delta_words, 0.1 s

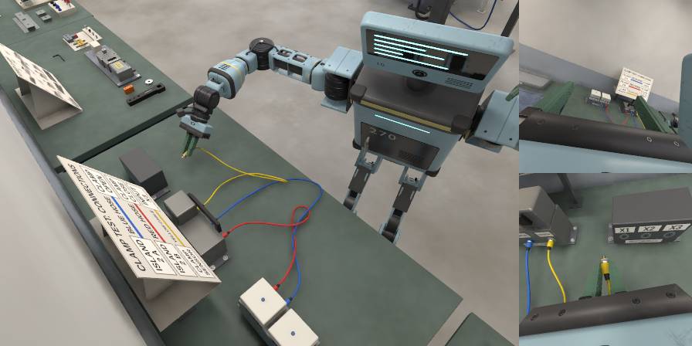R -303 903 882, -41 73 -55, -80 0 59, 14. L 569 502 575, -80 7 -59, -59 -17 79, 110. Base. Camera 1025, -3 76 65, 100 4 0

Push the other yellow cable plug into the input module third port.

R left 46 down 16 away 41 cw 5 close 13 L right 0 B500500500
